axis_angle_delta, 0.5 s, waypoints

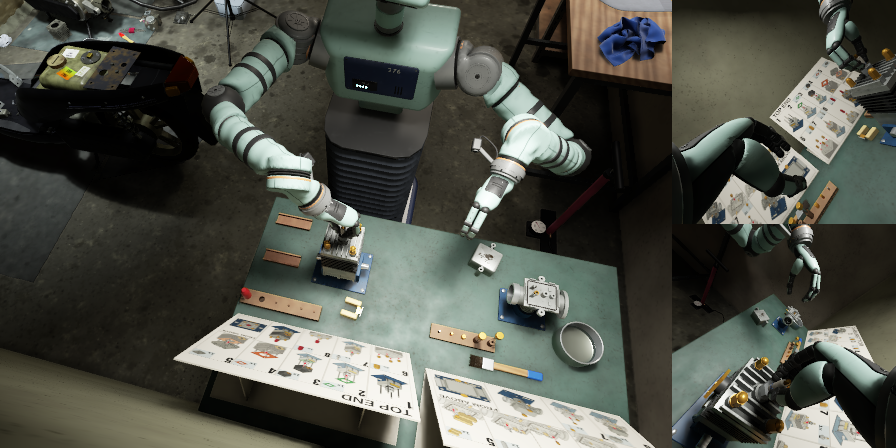R 569 11 220, 0 -1 -100, 9 100 -1, 6, tips 12 29 105, 20 50 105, 6 45 106. L 509 260 241, 41 -13 -90, -86 26 -43, 37, tips 12 -14 105, 17 -64 105, 4 -64 106. Base. Camera 933 94 969, -45 -12 -89, -24 97 -1

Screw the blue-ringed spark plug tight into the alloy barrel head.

right position: -0.1 0.1 0.0; rotation: 0.00 0.00 -1.00 63.0; gripper: 0.0; thumb: 0.1 0.9 -0.3; index: 0.0 -0.5 0.0; middle: -0.1 -0.5 -0.3
left position: -0.1 -0.1 0.0; rotation: 0.72 0.46 0.53 0.4; gripper: 3.8; thumb: 0.0 0.1 0.0; index: 0.0 0.1 0.0; middle: 0.0 0.1 0.0
base: 0.0 -0.1 0.0
